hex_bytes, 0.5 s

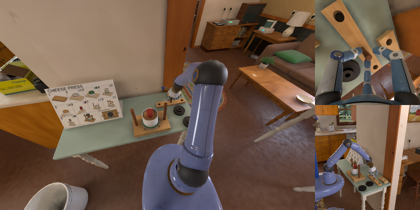R 117 642 608, -8 93 35, 73 -18 65, 29, tips 0 -23 146, 20 12 146, -20 11 146. Base. Camera 716, 0 77 64, 100 0 0

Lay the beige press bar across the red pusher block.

800800800800800800E5A8008578007B47D880184C7CB801800800800
